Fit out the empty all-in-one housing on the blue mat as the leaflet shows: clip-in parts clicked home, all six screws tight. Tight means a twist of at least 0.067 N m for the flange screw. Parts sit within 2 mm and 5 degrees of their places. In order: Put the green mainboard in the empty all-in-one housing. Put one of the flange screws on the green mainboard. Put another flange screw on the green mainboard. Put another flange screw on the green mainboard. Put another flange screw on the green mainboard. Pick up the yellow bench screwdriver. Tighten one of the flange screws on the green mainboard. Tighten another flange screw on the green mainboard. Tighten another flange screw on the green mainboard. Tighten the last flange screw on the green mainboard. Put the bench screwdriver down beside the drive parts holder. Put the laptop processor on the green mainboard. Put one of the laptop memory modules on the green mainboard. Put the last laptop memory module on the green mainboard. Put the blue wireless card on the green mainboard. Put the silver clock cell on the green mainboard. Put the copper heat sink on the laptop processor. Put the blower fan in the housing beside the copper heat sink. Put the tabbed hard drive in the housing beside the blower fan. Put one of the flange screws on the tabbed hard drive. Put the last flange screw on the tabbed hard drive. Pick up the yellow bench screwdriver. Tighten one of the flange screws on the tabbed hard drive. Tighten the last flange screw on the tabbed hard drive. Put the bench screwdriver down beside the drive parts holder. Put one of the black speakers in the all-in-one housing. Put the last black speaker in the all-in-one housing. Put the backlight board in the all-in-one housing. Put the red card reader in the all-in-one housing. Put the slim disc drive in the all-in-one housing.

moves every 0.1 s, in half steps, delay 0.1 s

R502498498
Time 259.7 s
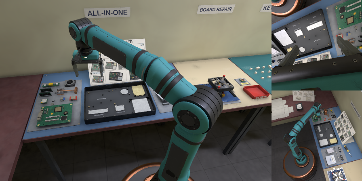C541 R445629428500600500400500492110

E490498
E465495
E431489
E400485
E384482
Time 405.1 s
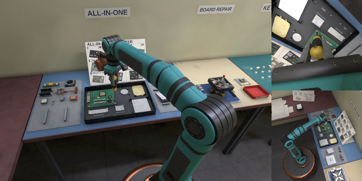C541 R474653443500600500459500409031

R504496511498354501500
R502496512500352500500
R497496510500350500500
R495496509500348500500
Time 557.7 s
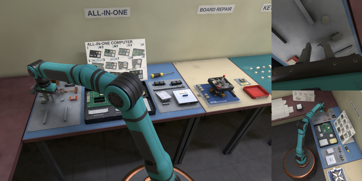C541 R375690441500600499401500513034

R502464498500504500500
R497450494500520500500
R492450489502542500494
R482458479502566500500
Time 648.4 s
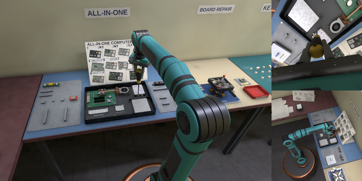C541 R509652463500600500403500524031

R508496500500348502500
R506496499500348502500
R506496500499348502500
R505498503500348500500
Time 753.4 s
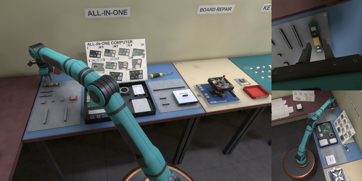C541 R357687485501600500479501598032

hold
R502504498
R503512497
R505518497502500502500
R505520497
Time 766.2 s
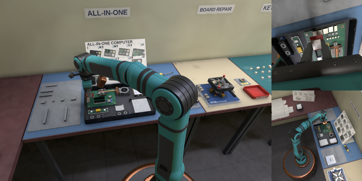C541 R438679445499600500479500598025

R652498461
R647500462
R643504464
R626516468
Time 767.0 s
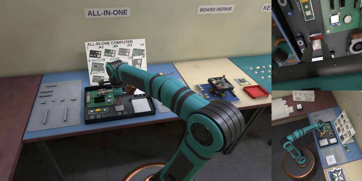C541 R479683435499600500479500598025

R507542497
R502524498
hold
hold
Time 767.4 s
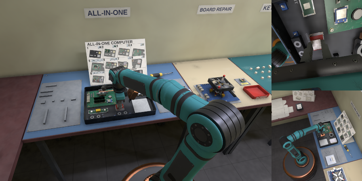C541 R481691434500600500479500598025

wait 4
R500498498
hold
hold
R500502498
R500506498
R500508498
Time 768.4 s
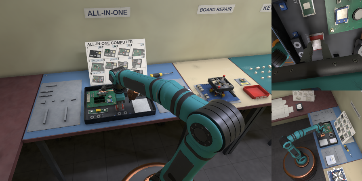C541 R481691434500600500479500598025

R500508500
R500506500
R500506500
R500506498
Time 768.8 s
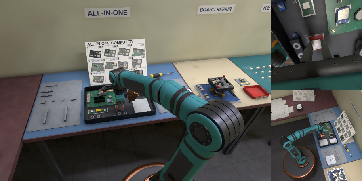C541 R481693434500600500479500598025

R500510498
R500516498
R500524498
R500530498
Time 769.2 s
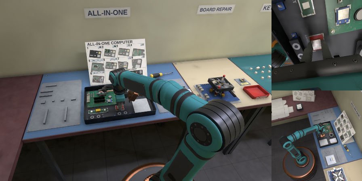C541 R481693434499600500479500598025

R500532498
hold
R500530498
R500518498
R500504498
R500498498
R500494498
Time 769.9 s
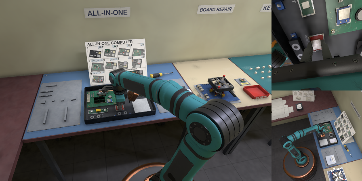C541 R481694434500600500479500598025

R500492498
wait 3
R500492498500500500510
R500492498500500500507
hold
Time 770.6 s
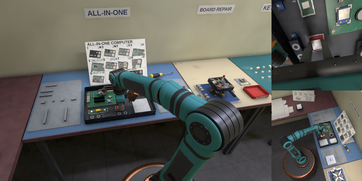C541 R481694434500600500479500598035

hold
R500490498
R500474498
R504454499
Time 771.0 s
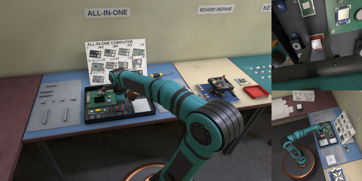C541 R481693434500600500479500598032

R510436502
R531434507500500500488
R563442514
R598460521
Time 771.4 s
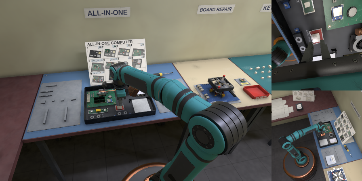C541 R483684435500600500479500598020

R623476529
R636486532
R642494533
R644498533
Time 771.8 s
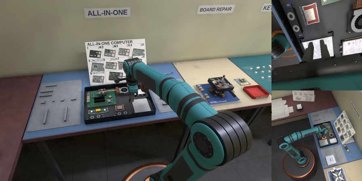C541 R501680440499600500479500598020

R646500534
R646500534
R646498534
R646498534
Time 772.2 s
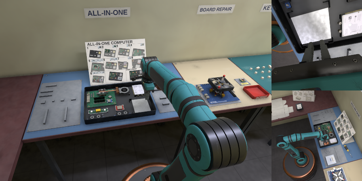C541 R524680445499600500479500598020

R648498534
R648500534
R648500534
R646500534
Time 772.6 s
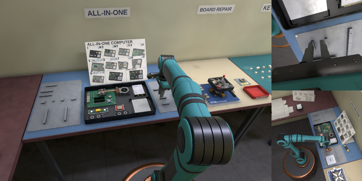C541 R546680451499600500479500598020

R646498534
R640500532
R631502530
R615504527
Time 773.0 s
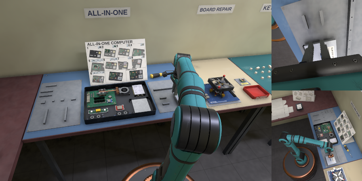C541 R569680456499600500479500598020

R595508523
R574510518
R551514511
R529512506
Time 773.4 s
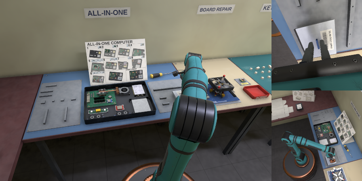C541 R584681460500600500479500598020

R514508501
hold
hold
hold
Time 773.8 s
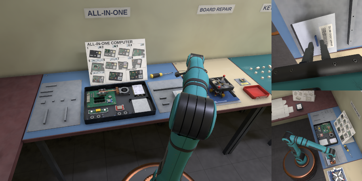C541 R586683461500600500479500598020

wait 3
R498498500
hold
hold
R498504498
R498512498
R501520496
R500522498
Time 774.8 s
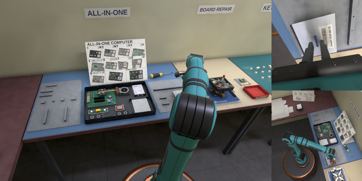C541 R586683461500600500479500598020

R500522498
R500518498
R500514498
R498510498
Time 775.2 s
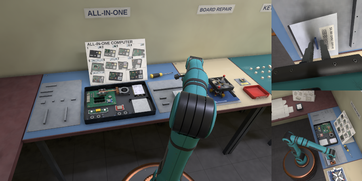C541 R586687461500600500479500598020

R498506498
hold
hold
R500498498502500500480
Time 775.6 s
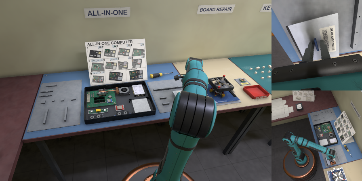C541 R586689461500600500479500598020

hold
hold
R498498498500500500500
hold
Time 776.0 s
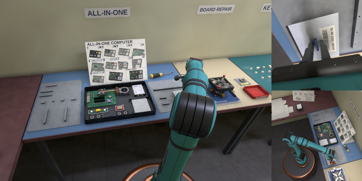C541 R586689461500600500479500598020

hold
hold
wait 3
R498482498
R498466498
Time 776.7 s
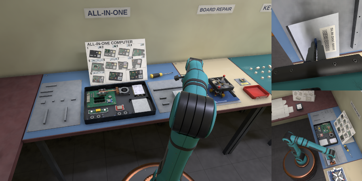C541 R586689461500600500479500598005

R493444496
R483434494
R454438488
R423450479
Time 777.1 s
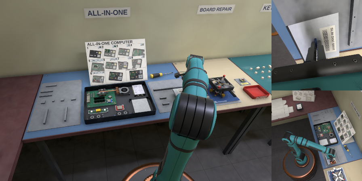C541 R585683460500600500479500598005

R394466469
R377480465
R367490461
R363496460
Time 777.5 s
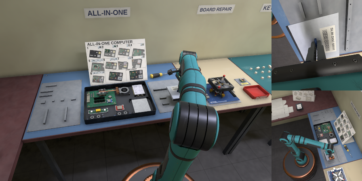C541 R572676457501600500479500598005

R361496460
R361498460
R361498462
R361498462
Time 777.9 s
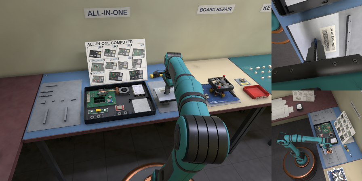C541 R550676451501600500479500598005

R361500462
R365502461
R377510463
R394522469
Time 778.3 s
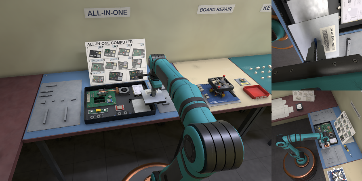C541 R529676445501600500479500598005

R423536477
R452546486
R475544493
R491534496
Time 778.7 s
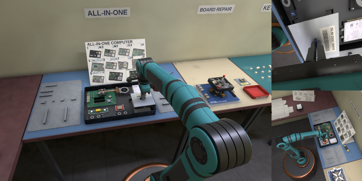C541 R515681441500600500479500598005

R497520497
hold
hold
hold
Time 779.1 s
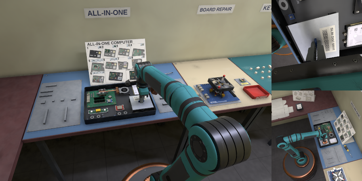C541 R513686441500600500479500598005

R500498498
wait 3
R500502498
R502508498
R502512498
R502512498
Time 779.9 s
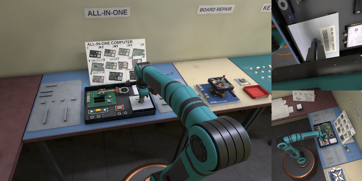C541 R513686441500600500479500598005

R500510498
R500510498
R500508498
R500508498
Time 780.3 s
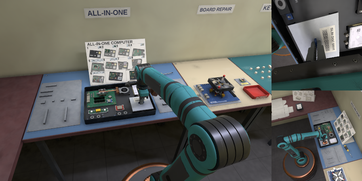C541 R514689441500600500479500598005

R500506498
R500504500
hold
hold
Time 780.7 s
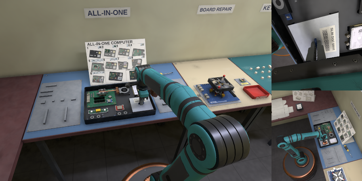C541 R514690441500600500479500598005

R500498498
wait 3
R500498498502500500510
R500498498502500500507
hold
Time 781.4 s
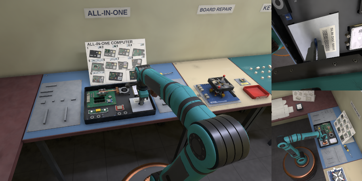C541 R514690441500600500479500598015

hold
R500496498
R500484498
R500468498
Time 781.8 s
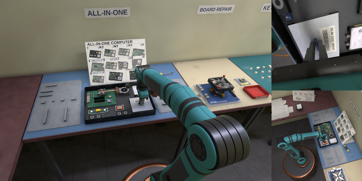C541 R514690441500600501479499598012

R500442498
R501418494500500500540
R503398486500500500540
R504384480500500500540
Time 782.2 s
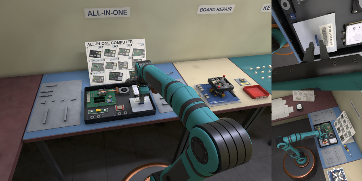C541 R514681441500600501479499598027

R505384477500500500522
R505390475
R505404477
R504418480
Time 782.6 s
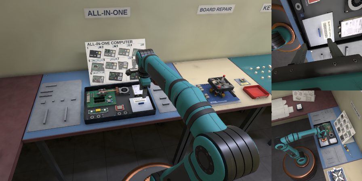C541 R514664438500600501479499598060

R503436484
R503454488
R500470492
hold
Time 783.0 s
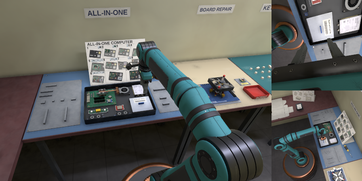C541 R515654435500600501479499598060

hold
hold
R500498498
hold
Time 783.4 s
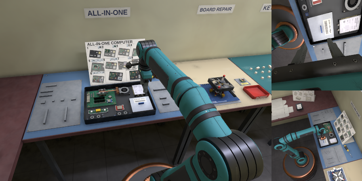C541 R515653435500600501479499598060

hold
hold
hold
hold
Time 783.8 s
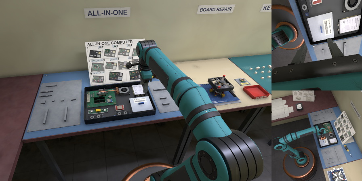C541 R515653435500600501479499598060

hold
